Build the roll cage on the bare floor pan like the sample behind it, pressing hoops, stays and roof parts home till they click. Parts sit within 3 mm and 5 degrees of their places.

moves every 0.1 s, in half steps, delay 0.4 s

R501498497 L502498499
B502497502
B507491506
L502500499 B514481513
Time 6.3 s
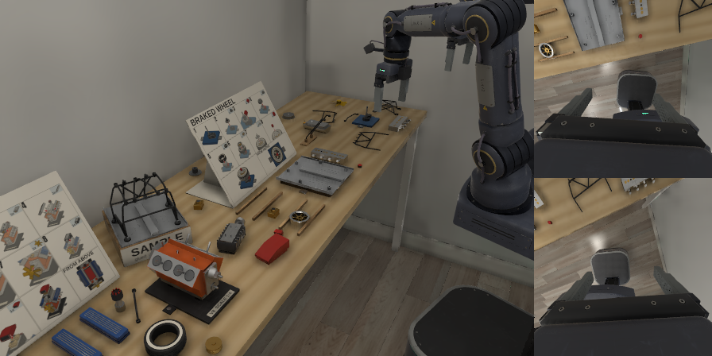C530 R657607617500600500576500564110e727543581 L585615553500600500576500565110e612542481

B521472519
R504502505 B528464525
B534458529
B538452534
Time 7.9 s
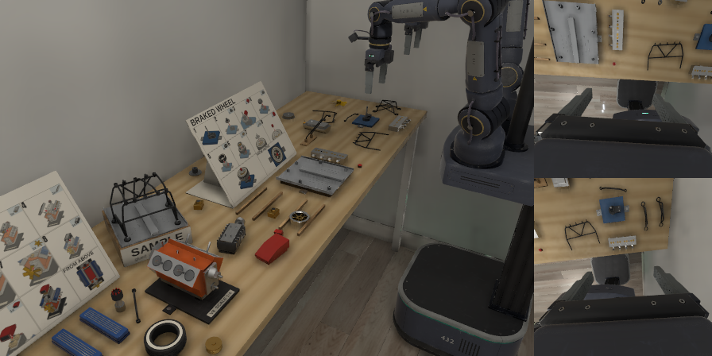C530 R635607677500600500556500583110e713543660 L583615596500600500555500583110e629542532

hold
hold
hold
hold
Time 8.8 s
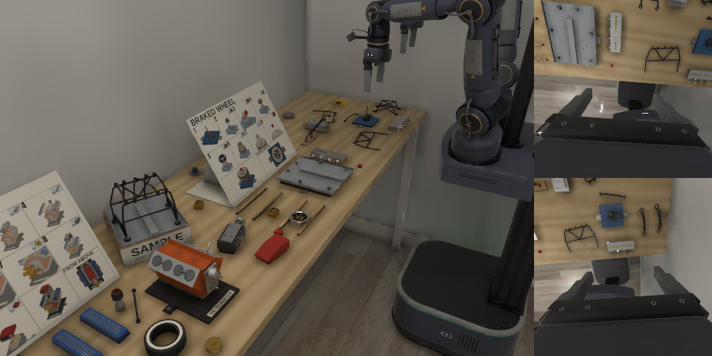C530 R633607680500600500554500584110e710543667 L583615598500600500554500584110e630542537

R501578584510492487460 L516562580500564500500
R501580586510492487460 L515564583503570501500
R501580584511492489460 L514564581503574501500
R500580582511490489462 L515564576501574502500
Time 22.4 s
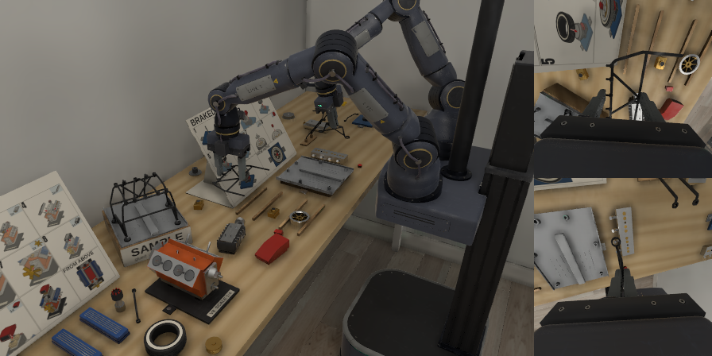C530 R551649589525596512555476580003e599553607 L467652517500600500590499456061e533561489

R503526501
R503514501
hold
hold
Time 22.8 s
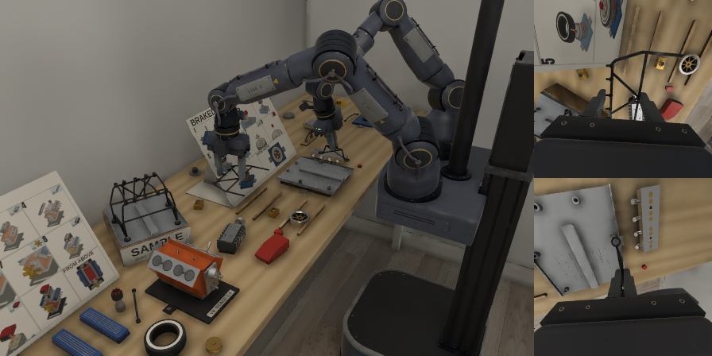C530 R550664579526596511558476578003e589559602 L467652517500600500590499456061e533561489

hold
R502506504
R502512504499502503500
R503514503
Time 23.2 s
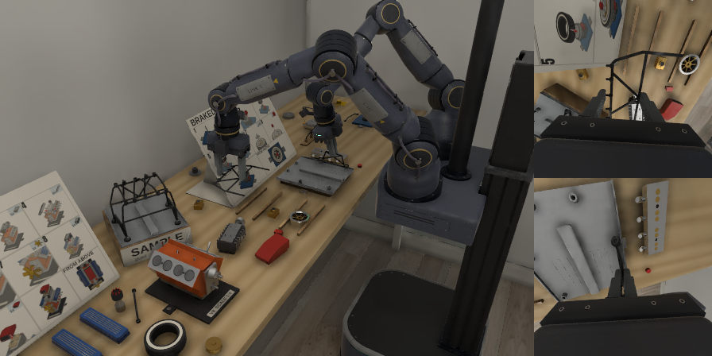C530 R550668579525596510558476578003e587561602 L467652517500600500590499456061e533561489

R503512501
R503514501
R503514501
R503508501
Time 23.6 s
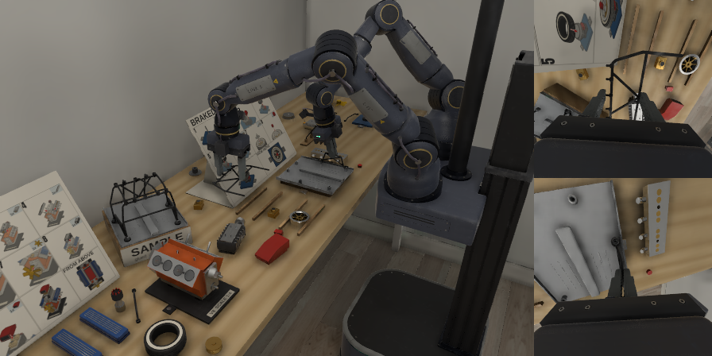C530 R549670579524596510559477577003e587561602 L467652517500600500590499456061e533561489

hold
hold
R502500499500500500517
hold
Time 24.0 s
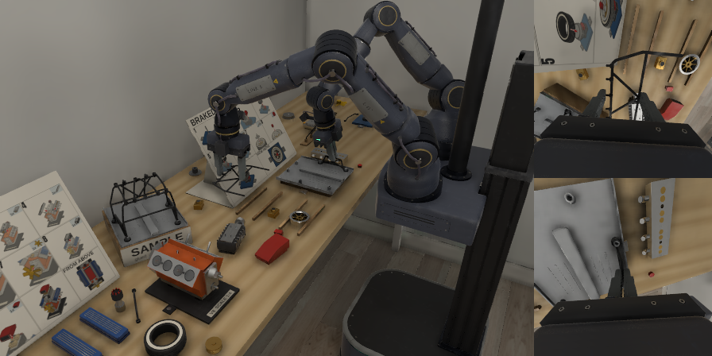C530 R550673579524597510559477577003e586562602 L467652517500600500590499456061e533561489

hold
R503500501
hold
hold
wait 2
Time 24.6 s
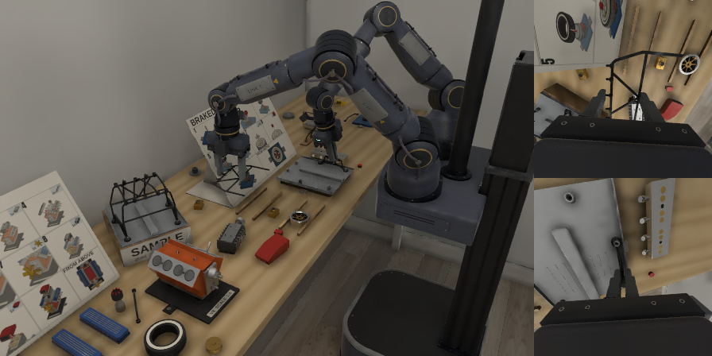C530 R550673579525596510559477577014e585563602 L467652517500600500590499456061e533561489

R497480499
R495460498500500500504
R500432504
R513416521
R532424550499498503500
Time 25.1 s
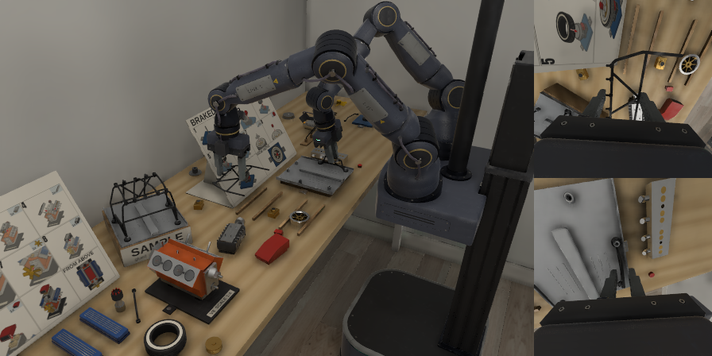C530 R550673579525596510559477577020e585563602 L467652517500600500590499456061e533561489

R548448578
R556470594499496503500
R560484596497496503500
R562494598497496503500
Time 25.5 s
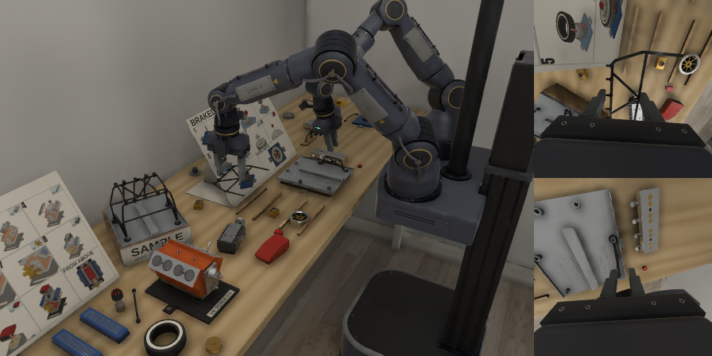C530 R550660581524597510559477578024e592557604 L467652517501600500590499456061e533561489

R561498598497496503500
R561500600498496505500
R562500602498496505500
R563500599498496505500
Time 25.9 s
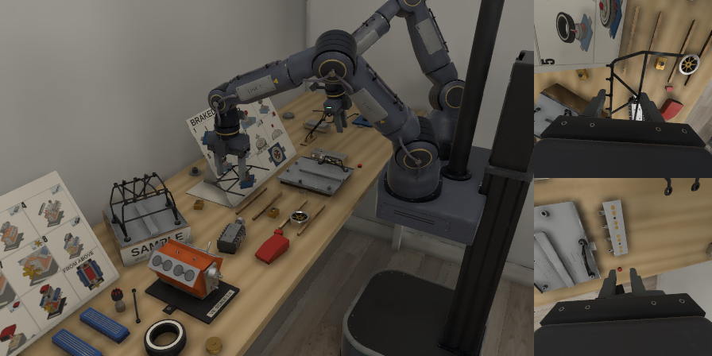C530 R560652599521597509558480579024e609550613 L467652517501600500590499456061e533561489

R561500598498494505500
R560500596498494505500
R559500599498494505500
R561500600498494505500
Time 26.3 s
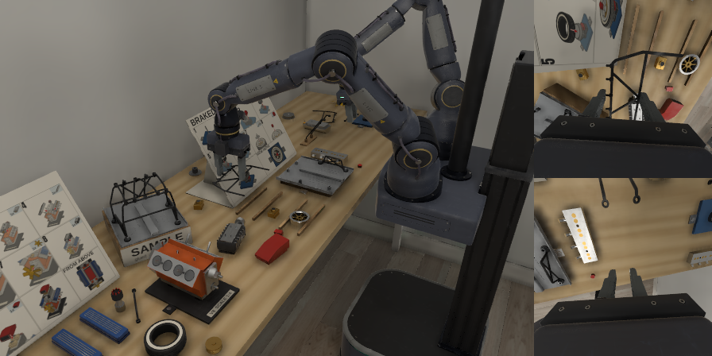C530 R574652623517598507556485582024e628546622 L467652517501600500590499456061e533561489

R561500598498496505500
R561500598499496507500
R559500599499494507500
R558500597498494505500
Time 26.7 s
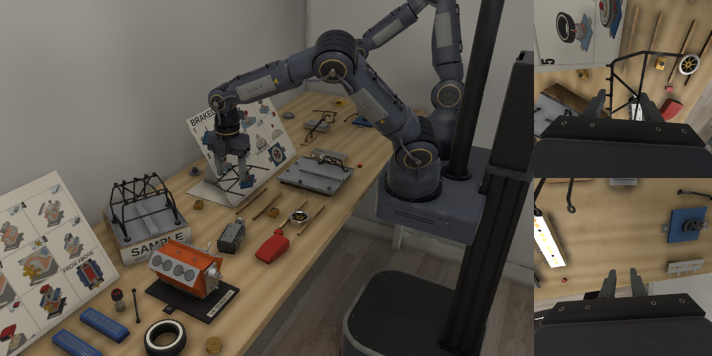C530 R585653641514599505553488584024e637546623 L467652517501600500590499456061e533561489

R560500596498494505500
R560500596498494505500
R561500598498496505500
R561502598498496505500
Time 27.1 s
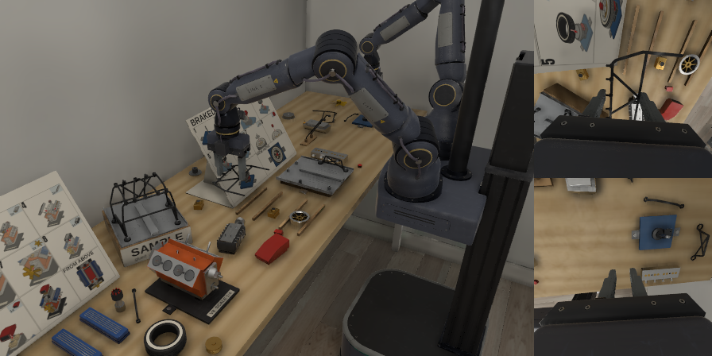C530 R598653662509600504550492586024e644546625 L467652517500600500590499456061e533561489

R560502596499496507500e507528543
R561508598500496504500
R556516594500496504500
R551538585500496504500
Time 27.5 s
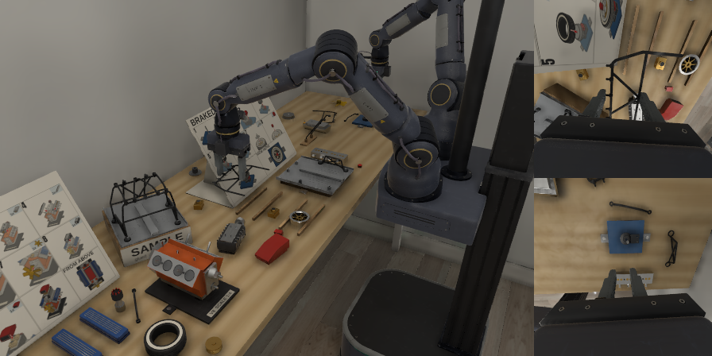C530 R610653683505600501547496588024e645549630 L467652517500600500590499456061e533561489

R541558567
R525562539
R510552513
R500532500
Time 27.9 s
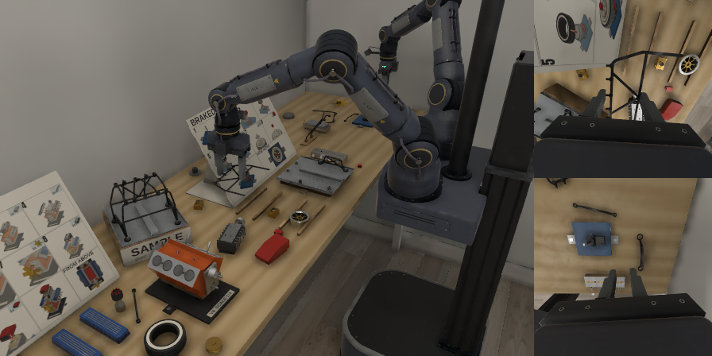C530 R623655704501600500545500589024e646556641 L467651517500600500590500456061e533561489

R498518496
hold
R501500497
hold
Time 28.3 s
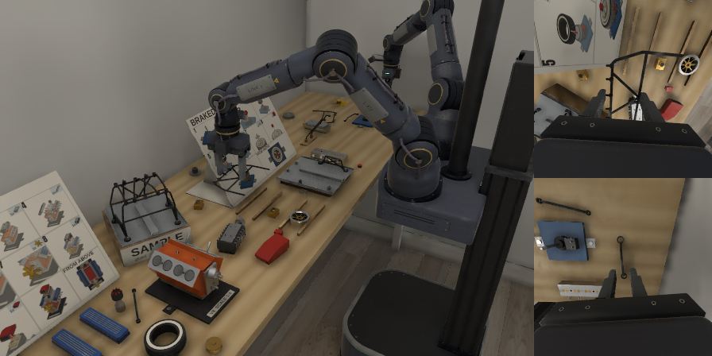C530 R629667714500600500544500590024e645565650 L467651518500600500590499456061e533561489

hold
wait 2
R500498496
hold
hold
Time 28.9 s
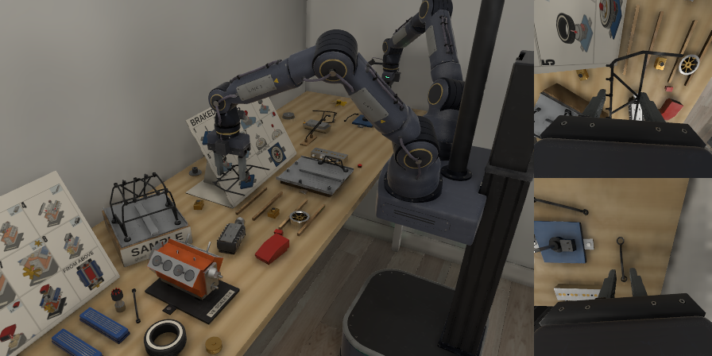C530 R628669713500600500544500590024e645566651 L467651518500600500590499456061e533561489

hold
R502520499
R502542499
R502546499
R502536499
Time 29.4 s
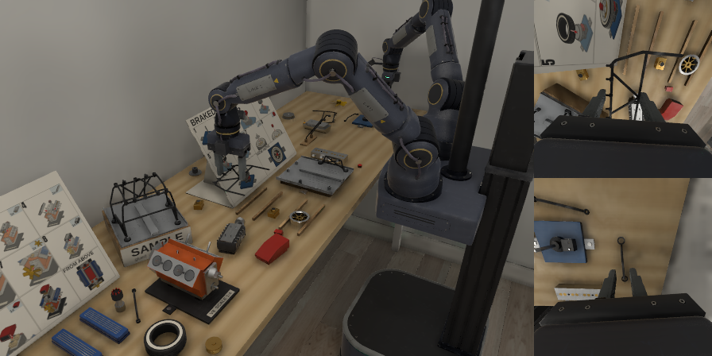C530 R628669713500600500544500590024e645566651 L467651518500600500590499456061e533561489

R501530497
R499526498
R499516498
hold
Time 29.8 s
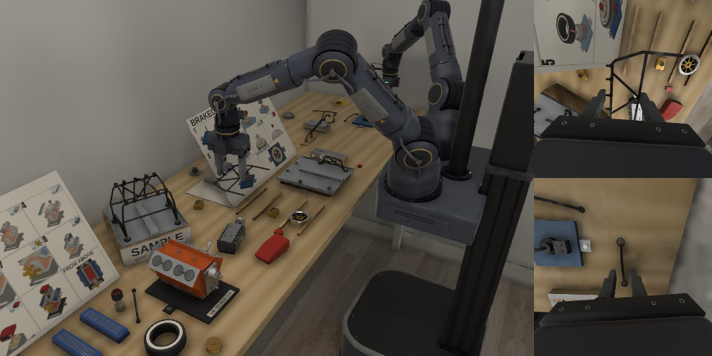C530 R628676713500600500544500590024e644569653 L467652518500600500590499456061e533561489

hold
R502496499501500502476
hold
hold
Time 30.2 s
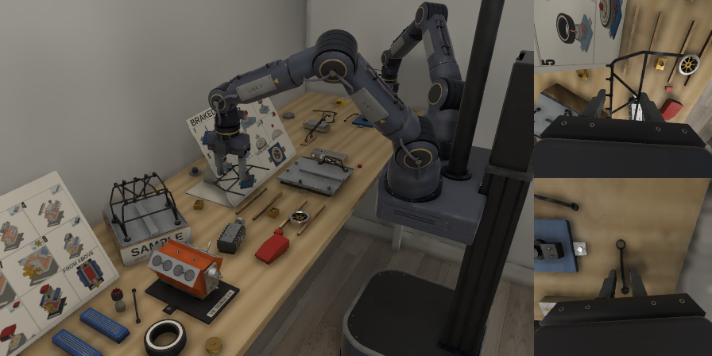C530 R628682713500600500544500590024e643572656 L467651518500600500590499456061e533561489

hold
hold
hold
hold
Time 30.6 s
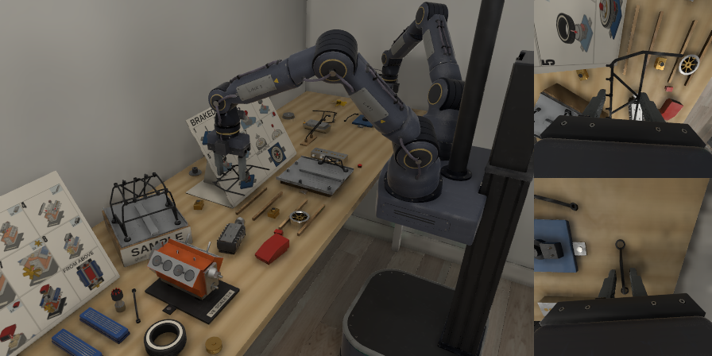C530 R628682713499600500544500590024e644572656 L467651518500600500590499456061e533561489

hold
R501480497
R501458497
R501430497
R497408493
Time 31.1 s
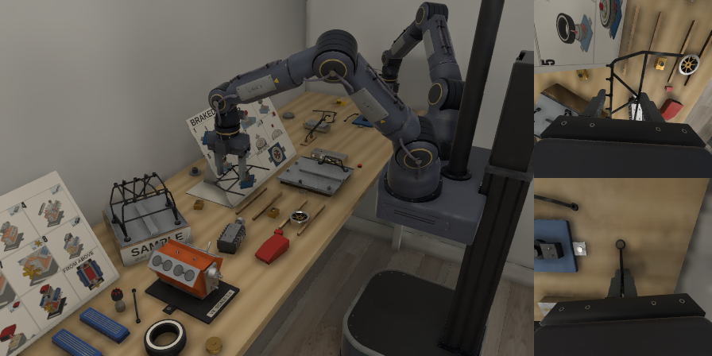C530 R628682713499600500544500590003e644572656 L467651518500600500590499456061e533561489

R488396477
R478400457
R464420435
R455442419
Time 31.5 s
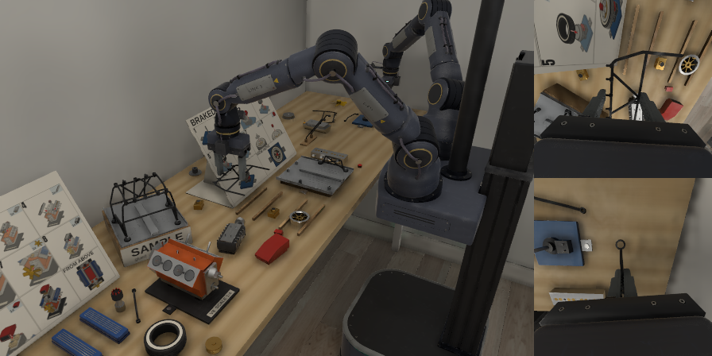C530 R628671713499600500544500590003e645567652 L467651518500600500590499456061e533561489

R446464408
R444480402
R443492400
R444498402
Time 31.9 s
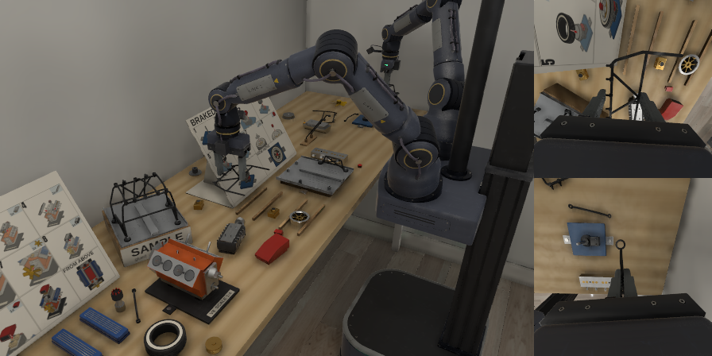C530 R622653703499600501544500590003e646556640 L467651517500600500590499456061e533561489

R443500400
R443500400
R444498402
R443498400498502501500
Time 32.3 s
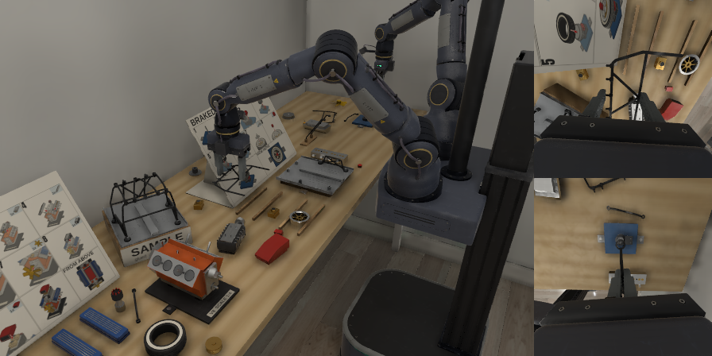C530 R610649682499600501544500590003e648548629 L467652517500600500590499456061e533561489

R441498401
R441500401
R444500402500500500500
R443498400
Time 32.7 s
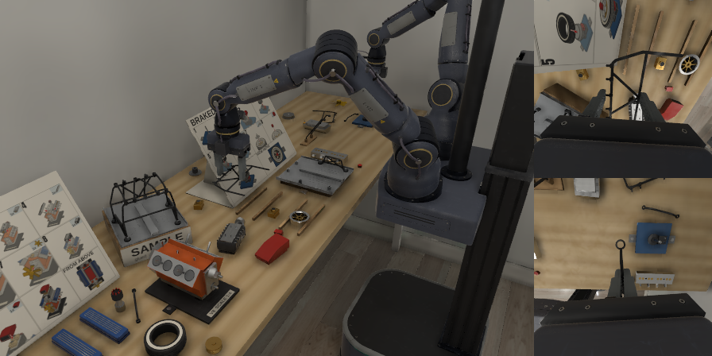C530 R598649661499600501544500590003e650545623 L467652517500600500590499456061e533561489

R444498402
R443500400
R443500400498502501500
R444498402
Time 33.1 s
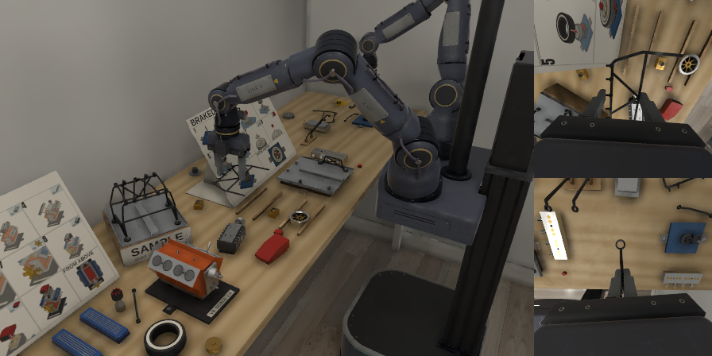C530 R585649641500600501545499589003e647545621 L467652517500600500590499456061e533561489

R441498399
R442498403
R444498402
R443498400e427512481
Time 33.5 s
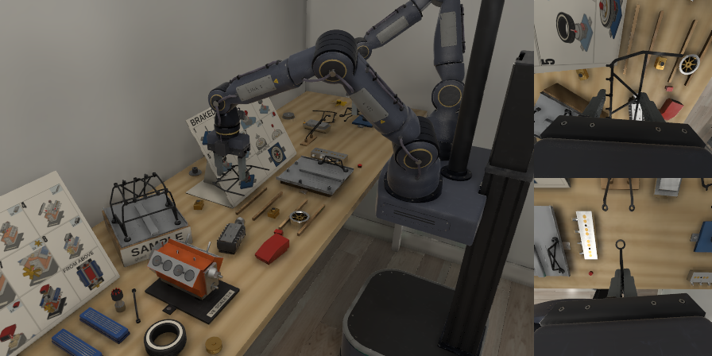C530 R572649619500600501545500589003e638545621 L467652517500600500590499456061e533561489

R443498400e425514475
R445500404e426516468
R445500404e427518459
R444500402501502502500e428520452
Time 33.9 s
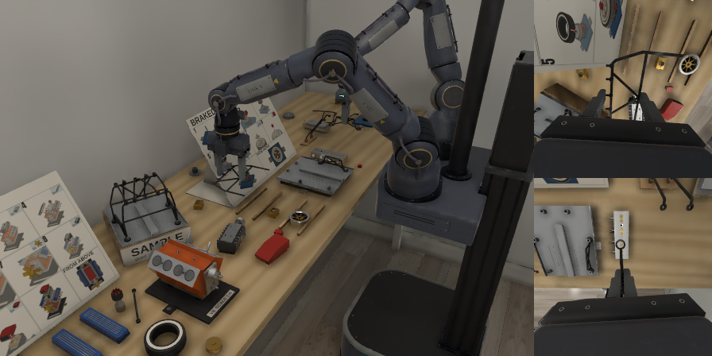C530 R560649598500600500545500589003e624546618 L467652517500600500590500456061e533561489

R444502402
R445508404
R445522406
R449538413
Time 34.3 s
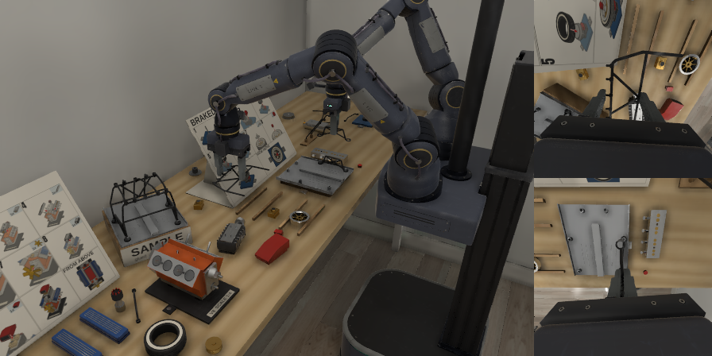C530 R547649577500600500546500589003e608549611 L467652517500600500590499456061e533561489

R461564434
R474582454
R486576478
R497558493
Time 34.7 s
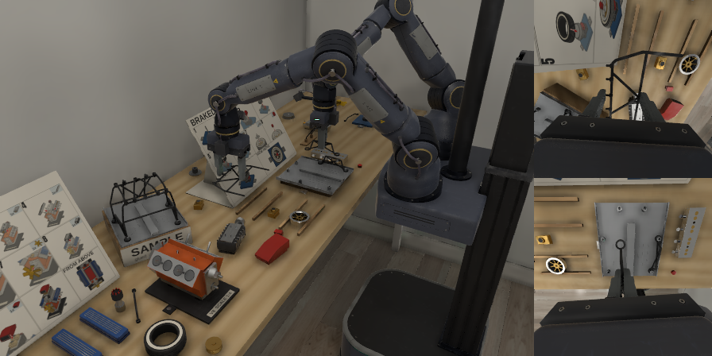C530 R535652557500600501546499589003e593555599 L467652517500600500590500456061e533561489

R501532502
R503516503
R503506503
hold
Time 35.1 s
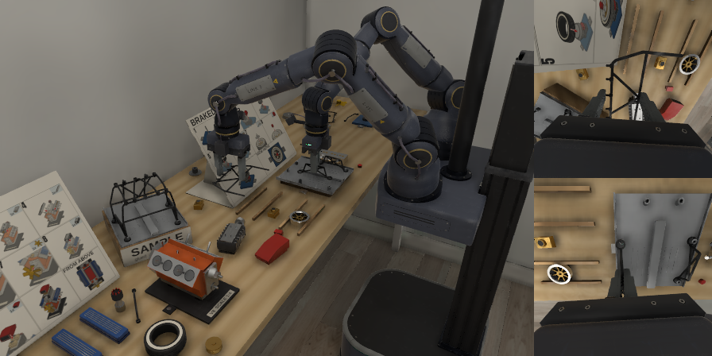C530 R530668548499600501546499589003e582565589 L467652517500600500590499456061e533561489

hold
hold
hold
hold
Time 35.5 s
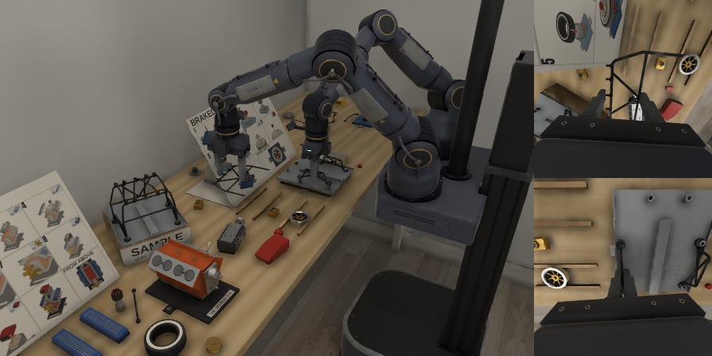C530 R530671548499600501546500589003e580567588 L467652517500600500590499456061e533561489

R503498503
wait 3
R504506500
R504512500
R504516500
R502516499
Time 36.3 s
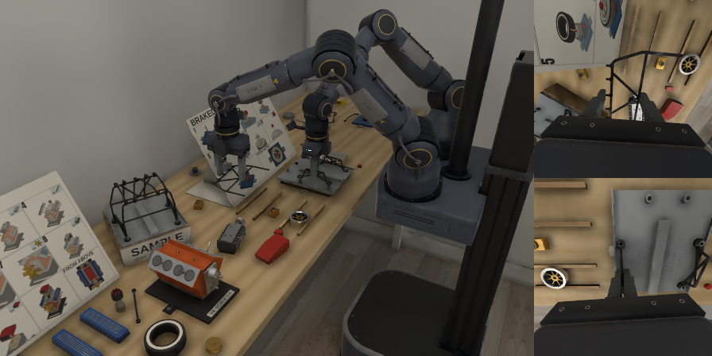C530 R530671549499600501546500589003e580567589 L467652517500600500590499456061e533561489

R502516499
R503512501
R503506501
hold
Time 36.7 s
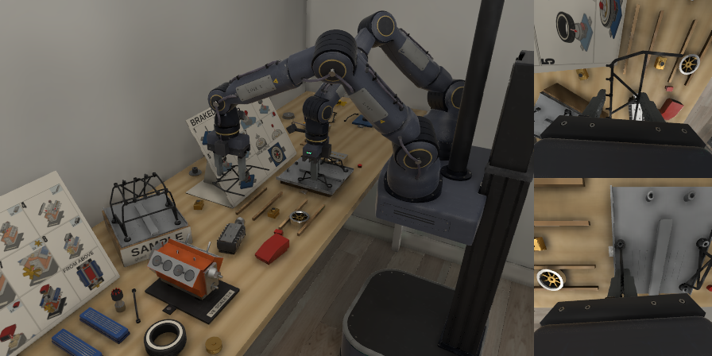C530 R530674549499600501546500589003e579567588 L467652517500600500590499456061e533561489

hold
R503500501498498501517
hold
R503500501500500500500
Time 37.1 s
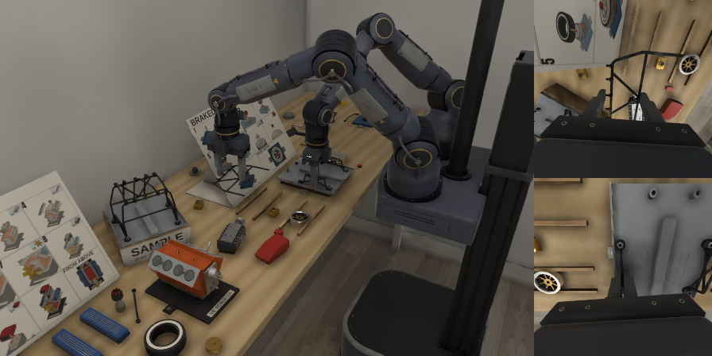C530 R530676549499600501546500589003e578569587 L467652517500600500590499456061e533561489

hold
hold
hold
hold
hold
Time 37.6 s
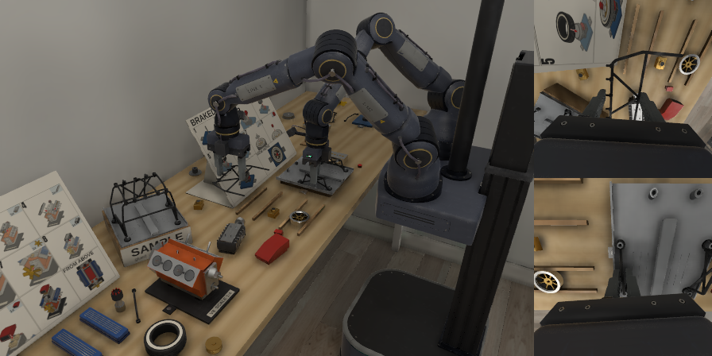C530 R530676549499600500546500589017e578569588 L467652517500600500590499456061e533561489

R502480499
R503458501500500500540
R506432508500500500540e524472522
R507418523500502500540e534466534
R513418551500506500540
R520432578500512500540
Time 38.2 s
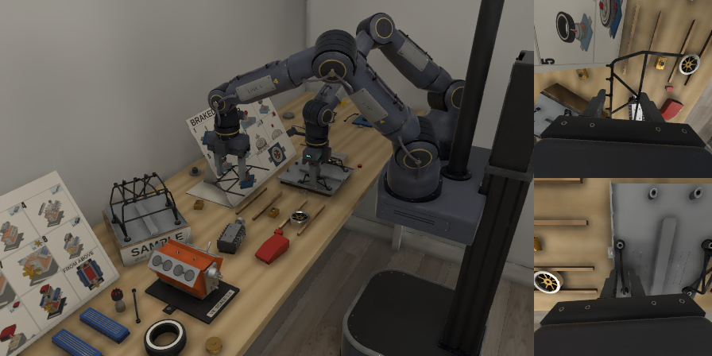C530 R530675549499600500546500589020e579568588 L467652517501600500590499456061e533561489

R523454597500518500540
R524474605500520500540
R524488609500522500540
R525494613500524500540
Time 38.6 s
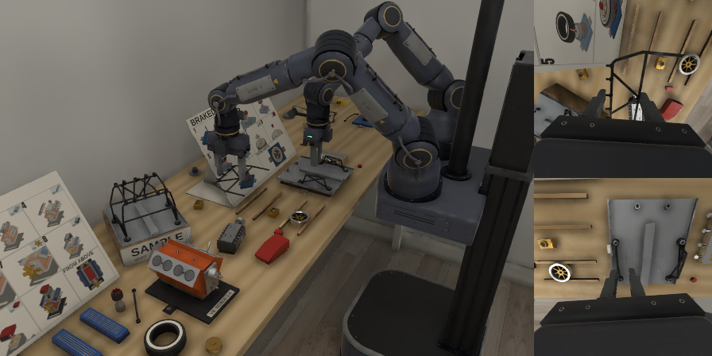C530 R531660554499600500548500588020e586561594 L467652517501600500590499456061e533561489

R525498613499526498533
R525500611499528498500
R525500611500528500500
R525500611502528499500
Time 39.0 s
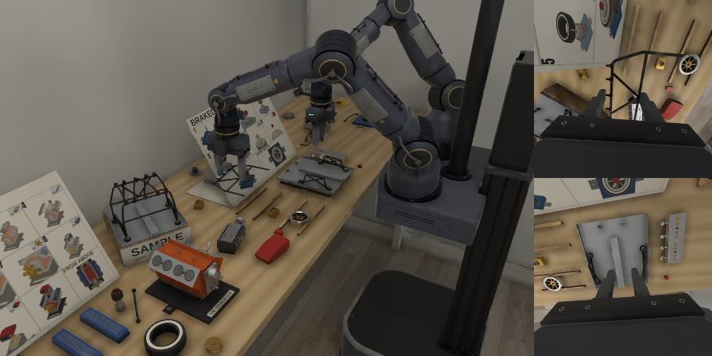C530 R536653575499600500559501580037e597554606 L467652517501600500590499456061e533561489

R524498609502530499500
R525498611500532500500
R525498611500532500500
R525500611500532500500e524508536
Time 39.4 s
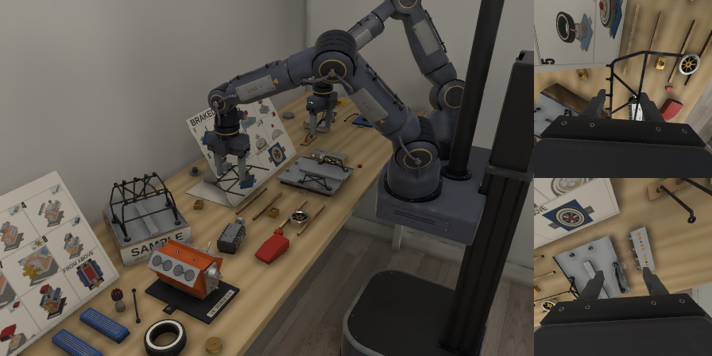C530 R540653599499600500574501567070e605552616 L467652517501600500590499456061e533561489

R525500611500532500500
R525500613500532500500
R523498607500532500500
R523500607500532500500
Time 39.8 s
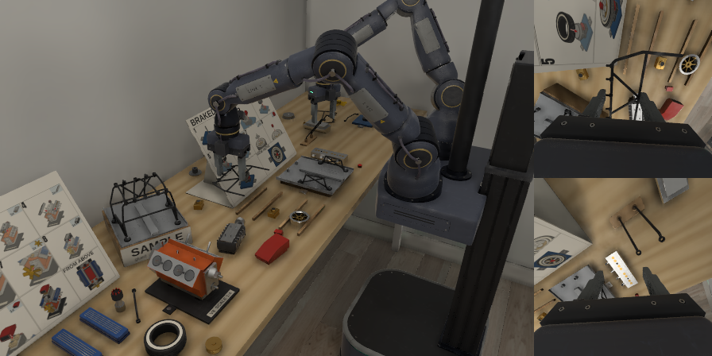C530 R545653622499600500587501549070e612552622 L467652517500600500590499456061e533561489

R526500608502530499500
R526500608502528499500
R524498609500528500500
R524500609500528500500
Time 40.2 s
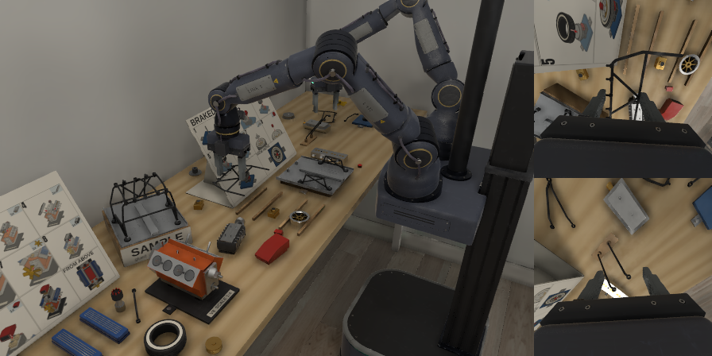C530 R550653646499600499596501526070e616554629 L467652517500600500590499456061e533561489

R524502609501526502500
R523506607501524502500
R523518607502522499500
R521534597502520499500
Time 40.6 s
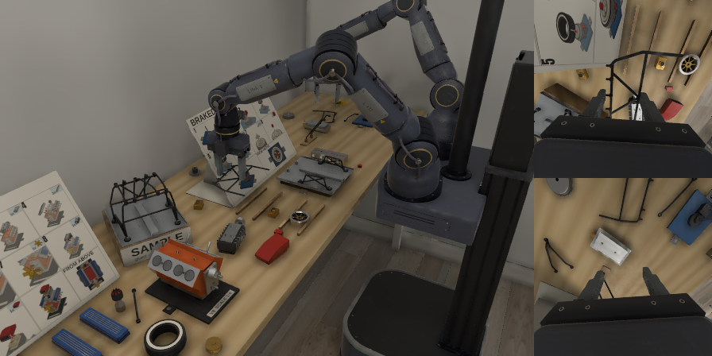C530 R555653669500600499600500505070e616558635 L467652517500600500590500456061e533561489

R519558581500518500500
R513576557500514500500
R507570527
R503550507503502501500
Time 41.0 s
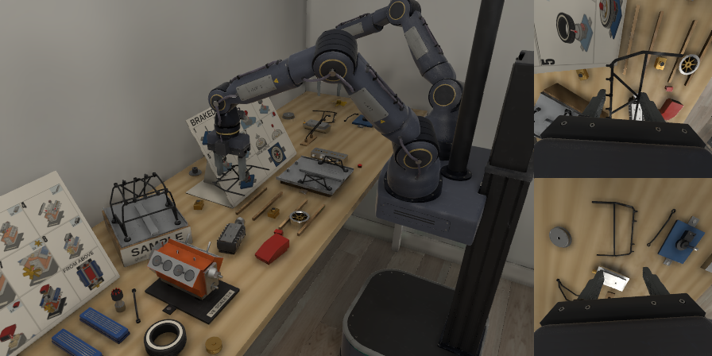C530 R559655692500600500599500487070e614566643 L467651517500600500590500456061e533561489

R502530499
R501518497
hold
hold
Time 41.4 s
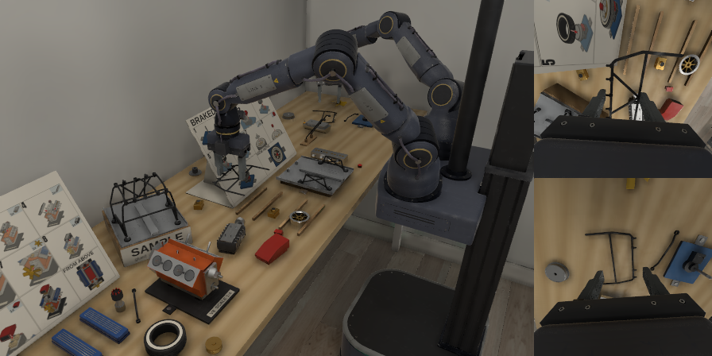C530 R562669705500600499597499477070e610578651 L467652518500600500590499456061e533561489

hold
hold
hold
R499498498
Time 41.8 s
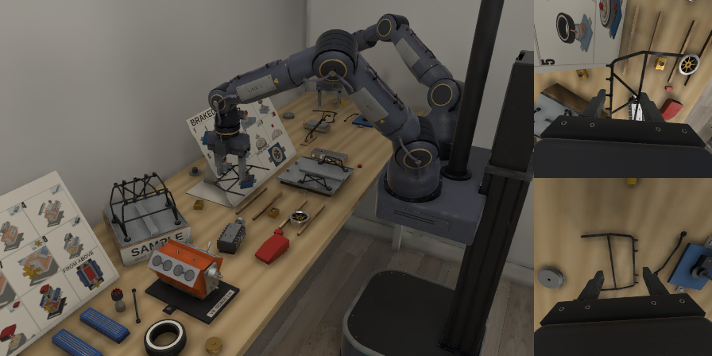C530 R562674705500600500597500477070e609580652 L467652517500600500590499456061e533561489

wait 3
R504530498e498518512
R504560498500502500500e494532516
R504564498e491536515
R502544499
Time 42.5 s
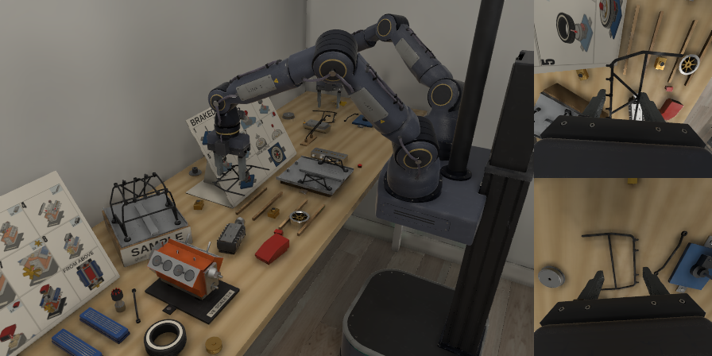C530 R562673705500600500597500477070e609580652 L467652517500600500590499456061e533561489

R501520497
hold
hold
R502500499500500500460
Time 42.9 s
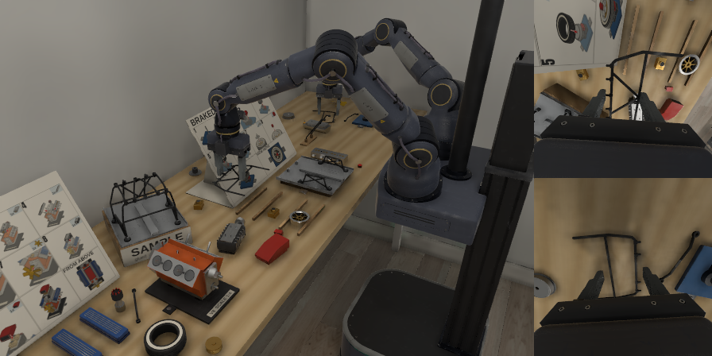C530 R562683705500600500597500476070e608585654 L467652518500600500590499456061e533561489

R502500499500500500460
R502500499500500500460
hold
R504500498500500500460
R502500499500500500490
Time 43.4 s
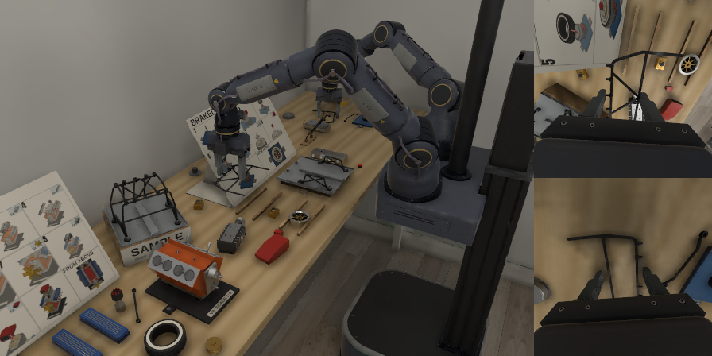C530 R562686705500600500597500476070e607586655 L467652517500600500590499456061e533561489

R502500499500500500490
R502500499500500500490
hold
hold
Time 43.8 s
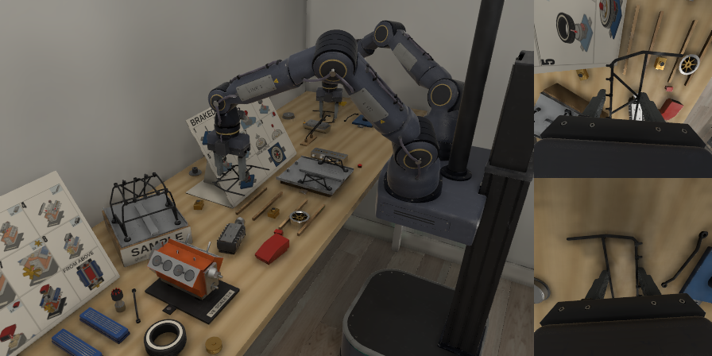C530 R562686705500600500597500476053e608586655 L467652517500600500590499456061e533561489

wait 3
R502486499
R502466499
R501440497
R503420497
R506408489
R512406476
R520412455
R528426438
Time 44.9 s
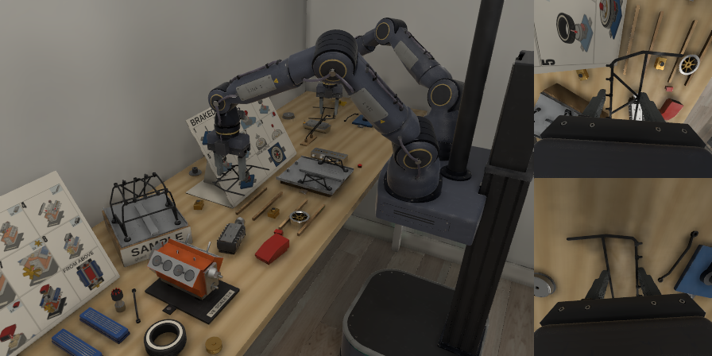C530 R562679705500600500597500476053e609582653 L467652518500600500590499456061e533561489

R536448424
R537466417
R532482430
R521492452
